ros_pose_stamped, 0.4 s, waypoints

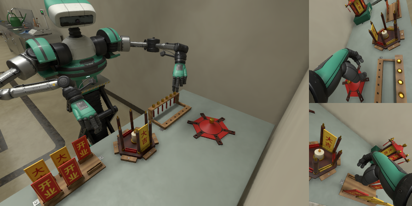R 455 -203 203, 10 2 -99, 99 -3 10, 28, tips 15 25 124, 24 68 125, 7 69 125, -10 40 66, -21 39 60. L 536 272 242, -1 0 -100, -58 81 0, 34, tips 15 -22 124, 24 -71 125, 6 -71 126, -10 -40 66, -21 -39 59. Base. Camera 1018 -415 689, -57 61 -55, 73 68 -1
right_pose: {position: {x: 0.4548, y: -0.2028, z: 0.2027}, orientation: {x: 0.715, y: 0.697, z: 0.043, w: 0.027}}
right_gripper: {position: 0.0285}
right_thumb: {thumb_x: 0.0148, thumb_y: 0.0248, thumb_z: 0.1242}
right_index: {index_x: 0.0237, index_y: 0.0679, index_z: 0.1251}
right_middle: {middle_x: 0.0066, middle_y: 0.0687, middle_z: 0.1255}
right_ring: {ring_x: -0.0098, ring_y: 0.0402, ring_z: 0.0662}
right_little: {little_x: -0.0212, little_y: 0.0388, little_z: 0.0597}
left_pose: {position: {x: 0.5361, y: 0.2721, z: 0.2419}, orientation: {x: 0.305, y: -0.952, z: 0.001, w: 0.003}}
left_gripper: {position: 0.0335}
left_thumb: {thumb_x: 0.0152, thumb_y: -0.0223, thumb_z: 0.1244}
left_index: {index_x: 0.0237, index_y: -0.0710, index_z: 0.1251}
left_middle: {middle_x: 0.0058, middle_y: -0.0708, middle_z: 0.1256}
left_ring: {ring_x: -0.0102, ring_y: -0.0405, ring_z: 0.0657}
left_little: {little_x: -0.0212, little_y: -0.0394, little_z: 0.0594}
base: {forward: 0.0000, left: 0.0000, turn_left: 0.000}

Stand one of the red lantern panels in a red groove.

right_pose: {position: {x: 0.4093, y: -0.2674, z: 0.1712}, orientation: {x: 0.709, y: 0.703, z: 0.032, w: 0.028}}
right_gripper: {position: 0.0284}
right_thumb: {thumb_x: 0.0147, thumb_y: 0.0249, thumb_z: 0.1242}
right_index: {index_x: 0.0237, index_y: 0.0678, index_z: 0.1251}
right_ring: {ring_x: -0.0098, ring_y: 0.0402, ring_z: 0.0656}
right_little: {little_x: -0.0210, little_y: 0.0388, little_z: 0.0597}
left_pose: {position: {x: 0.5359, y: 0.2721, z: 0.2421}, orientation: {x: 0.305, y: -0.952, z: 0.000, w: 0.002}}
left_thumb: {thumb_x: 0.0149, thumb_y: -0.0218, thumb_z: 0.1243}
left_index: {index_x: 0.0243, index_y: -0.0714, index_z: 0.1259}
left_middle: {middle_x: 0.0057, middle_y: -0.0708, middle_z: 0.1256}
left_ring: {ring_x: -0.0103, ring_y: -0.0404, ring_z: 0.0652}
left_little: {little_x: -0.0215, little_y: -0.0395, little_z: 0.0588}
base: {forward: 0.0001, left: 0.0002, turn_left: 0.000}
